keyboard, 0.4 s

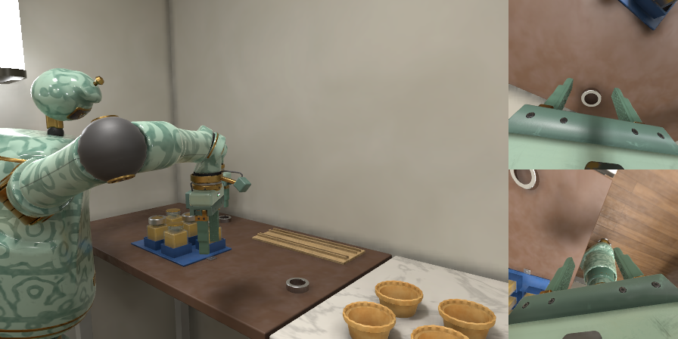R -103 278 823, 1 100 0, -15 0 -99, 72. L -151 343 1474, 0 100 -1, -90 0 44, 72. Base. Camera 435, 0 14 99, 100 2 0

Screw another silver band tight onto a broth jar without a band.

L> d19 f37 w57 q36
